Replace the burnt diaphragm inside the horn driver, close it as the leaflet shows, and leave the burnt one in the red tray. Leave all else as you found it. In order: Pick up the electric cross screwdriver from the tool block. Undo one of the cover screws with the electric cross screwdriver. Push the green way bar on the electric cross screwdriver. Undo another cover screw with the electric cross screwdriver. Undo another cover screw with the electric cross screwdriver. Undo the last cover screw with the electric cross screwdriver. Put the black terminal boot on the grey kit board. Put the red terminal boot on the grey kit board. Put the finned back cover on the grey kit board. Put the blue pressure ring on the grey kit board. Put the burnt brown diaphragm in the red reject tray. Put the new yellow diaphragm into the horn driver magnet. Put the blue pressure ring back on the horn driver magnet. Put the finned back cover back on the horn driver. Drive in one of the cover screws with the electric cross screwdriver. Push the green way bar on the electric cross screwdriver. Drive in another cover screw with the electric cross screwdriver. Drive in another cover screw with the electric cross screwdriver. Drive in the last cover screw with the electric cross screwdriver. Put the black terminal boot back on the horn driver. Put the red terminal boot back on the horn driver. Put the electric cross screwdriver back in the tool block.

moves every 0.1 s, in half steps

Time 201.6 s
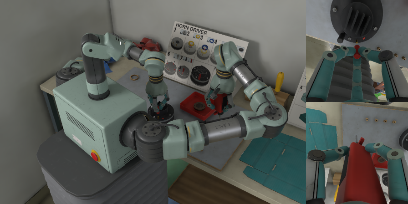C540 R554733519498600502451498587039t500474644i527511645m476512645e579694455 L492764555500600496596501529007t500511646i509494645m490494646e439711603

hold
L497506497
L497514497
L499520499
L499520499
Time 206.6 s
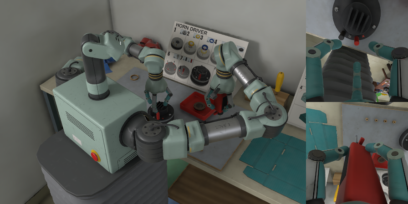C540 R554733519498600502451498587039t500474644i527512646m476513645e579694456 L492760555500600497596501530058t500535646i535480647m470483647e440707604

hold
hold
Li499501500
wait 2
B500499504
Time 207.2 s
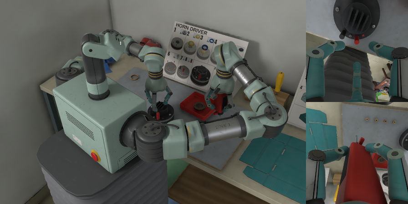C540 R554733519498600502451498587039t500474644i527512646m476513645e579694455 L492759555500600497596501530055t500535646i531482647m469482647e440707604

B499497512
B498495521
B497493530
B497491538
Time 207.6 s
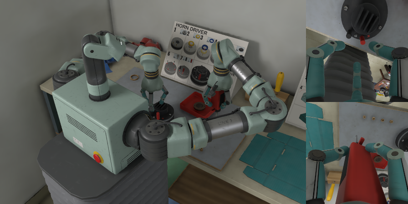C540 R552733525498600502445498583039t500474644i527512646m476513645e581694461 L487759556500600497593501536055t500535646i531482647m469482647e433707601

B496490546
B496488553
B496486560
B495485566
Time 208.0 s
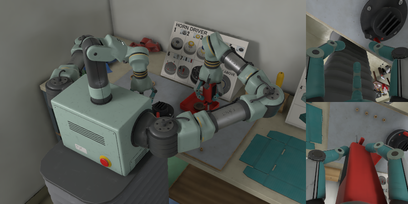C540 R544733537498600501431498573039t500474644i527512646m476513645e583694478 L475759557501600497586501551055t500535646i531482647m469482647e416707593

B494484570
B494482574
B494481578
B494481581
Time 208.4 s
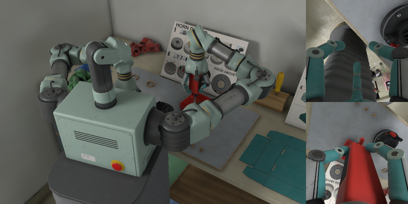C540 R530733551498600501417498555039t500474644i527512646m476513645e582694502 L458759554502600497572501569055t500535646i531482647m469482647e393707577

B494481582
B494481583
B495481582
B495481580
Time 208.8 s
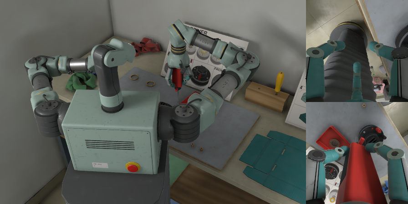C540 R513733562498600500406498533039t500474644i527512646m476513645e575694528 L442759548502600498553501585055t500535646i531482647m469482647e373707554

B494482578
R500496497501500501500 B494483575
B495484570
B495485565
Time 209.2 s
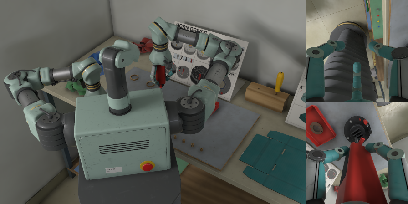C540 R495733568497600500401497512039t500474644i527512646m476513645e563695549 L429759539503600498533501595055t500535646i531482647m469482647e360707529

B495486559
B496487553
B497489546
B497492538
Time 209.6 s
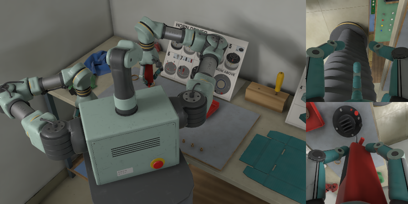C540 R482733571497600500400497496039t500474644i527512646m476513645e551695562 L421759531503600499518501598055t500535646i531482647m469482647e355707509

Rt499521490i464486479m535483477 B497494529
R498494496 B498495520
B499497512
hold
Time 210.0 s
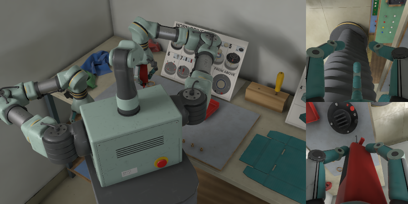C540 R477733570497600500400497491039t500474644i527512645m476512645e546695567 L419759528503600499512501599055t500535646i531482647m469482647e353707501

hold
hold
hold
hold
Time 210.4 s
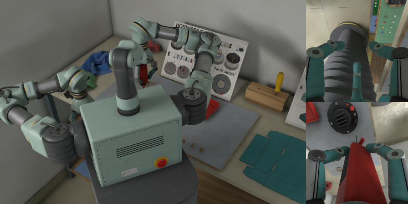C540 R477733571497600500400497491039t500474644i527512645m476512645e546695567 L419759528503600499512501599055t500535646i531482647m469482647e353707501

R517496497500502500500
R535496501500504500500
R562498501500506500500
R584498502500508500500
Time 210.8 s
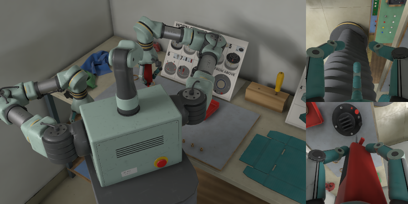C540 R484733571497600500400497493039t500474644i527512645m476512645e551695565 L419759528503600499513501599055t500535646i531482647m469482647e353707501

R605500503500510500500
R619500506500512500500
R627502506500512500500
R630502506500512500500t499521490i465484479m536485477
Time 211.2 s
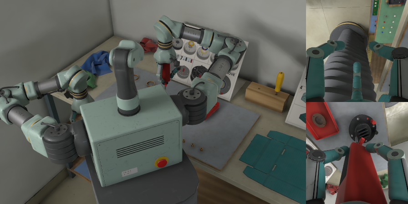C540 R504734572497600500400497500039t500474644i527512645m476512645e569696557 L419759528503600499513501599055t500535646i531482647m469482647e353707501

R630502506500512497500
R629500507500512497500
R627500506500512497500
R627500506500512500500
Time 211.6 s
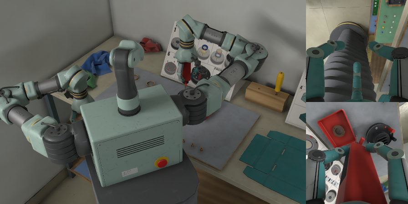C540 R527735574497600500400497507039t500474644i527512645m476513645e586696544 L419759528503600499512501599055t500535646i531482647m469482647e353707501

R629500504500512500500
R630500506501512499500
R630500506501512499500
R629500507501514499500
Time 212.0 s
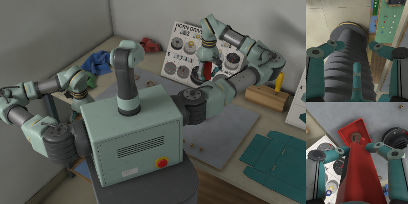C540 R549736576497600500401497514039t500474644i527512645m476513645e598696530 L419759528503600499513501599055t500535646i531482647m469482647e353707501

R627500506499514499500
R627502506500512497500
R629502504500512497500
R629502507501512499500
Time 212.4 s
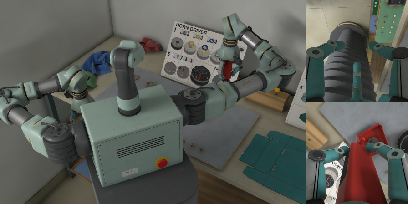C540 R572737577497600500402497522039t500474644i527512645m476513645e605696518 L419759528503600499512501599055t500535646i531482647m469482647e353707501

R628500511501512499500
R626502518501512499500
R622504531501512499500
R617508546501514499500
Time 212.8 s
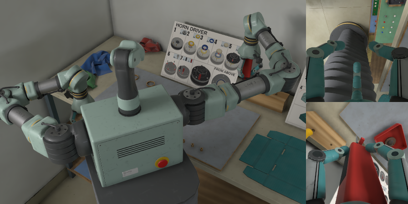C540 R594738582497600501404497529039t500474644i527512645m476513645e607696513 L419759528503600499512501599055t500535646i531482647m469482647e353707501

R609510560501512499500
R599512570500512497500
R584510572
R564508567
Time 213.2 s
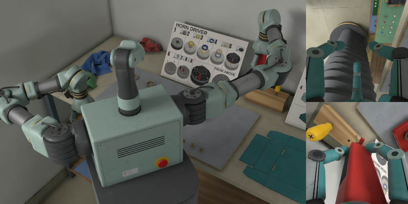C540 R611741594497600500406497535039t500474644i527512645m476513645e603697523 L419759528503600499513501599055t500535646i531482647m469482647e353707501

R545504551501502499500
R529502536
R515498519
hold
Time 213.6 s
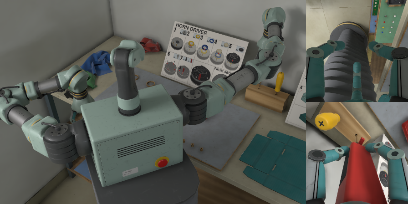C540 R616743600497600500406497535039t500474644i527512645m476513645e596696533 L419759528503600499513501599055t500535646i531482647m469482647e353707501

R500494500
hold
hold
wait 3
R493494496
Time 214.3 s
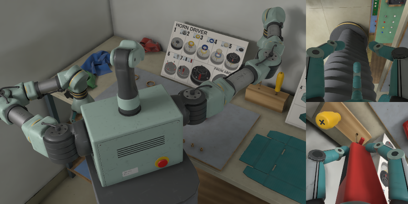C540 R616743600498600501406498535039t500474644i527512645m476513645e596696533 L419759528503600499512501599055t500535646i531482647m469482647e353707501

R491494495
hold
hold
hold
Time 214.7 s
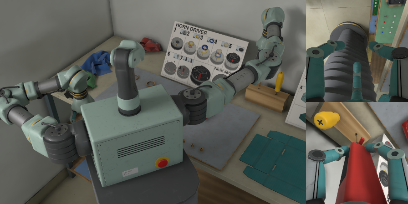C540 R615743600498600501406498535039t500474644i527512645m476513645e596696533 L419759528503600499513501599055t500535646i531482647m469482647e353707501

R498498496
R498504496
R498510496
R498514496
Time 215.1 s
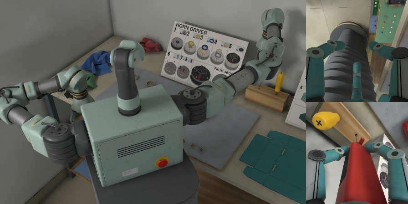C540 R615744600498600501406498535039t500474644i527512645m476513645e596697533 L419759528503600499513501599055t500535646i531482647m469482647e353707501

R497516497
R498520496
R497528497
R498536496
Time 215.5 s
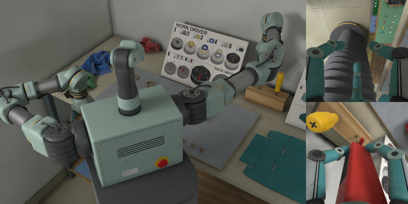C540 R616749600498600501406498535039t500474644i527512645m476512645e597698532 L419759528503600499513501599055t500535646i531482647m469482647e353707501

R497542497
R498556496t500522489i465484479m532483480e500514503
R500570500
R503578503
